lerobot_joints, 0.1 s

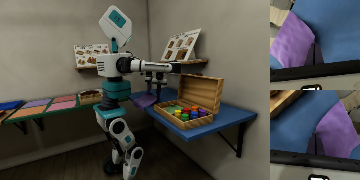R joints 81 38 -91 109 -93 84 36, 395 -122 858, -8 7 -99, -57 82 10, 2. L joints 105 17 -121 96 -69 62 16, 421 55 858, -10 -4 -99, 78 62 -11, 2. Torso joints 355. Base. Camera -398 -1081 1234, 49 84 -23, 85 -51 -8
{"right_j1.pos": 80.7, "right_j2.pos": 38.3, "right_j3.pos": -90.8, "right_j4.pos": 109.5, "right_j5.pos": -93.2, "right_j6.pos": 84.1, "right_j7.pos": 36.2, "right_grip.pos": 1, "left_j1.pos": 105.3, "left_j2.pos": 16.8, "left_j3.pos": -121.4, "left_j4.pos": 95.9, "left_j5.pos": -69.4, "left_j6.pos": 62.2, "left_j7.pos": 16.5, "left_grip.pos": 2, "t1.pos": 355.2, "forward.pos": 0.0, "left.pos": 0.0, "turn_left.pos": 0.0}

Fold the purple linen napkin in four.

{"right_j1.pos": 79.9, "right_j2.pos": 37.6, "right_j3.pos": -90.7, "right_j4.pos": 106.0, "right_j5.pos": -95.2, "right_j6.pos": 83.2, "right_j7.pos": 33.5, "right_grip.pos": 0, "left_j1.pos": 103.9, "left_j2.pos": 15.5, "left_j3.pos": -121.6, "left_j4.pos": 91.9, "left_j5.pos": -70.7, "left_j6.pos": 61.5, "left_j7.pos": 14.9, "left_grip.pos": 0, "t1.pos": 355.3, "forward.pos": -0.2, "left.pos": 0.0, "turn_left.pos": 0.0}
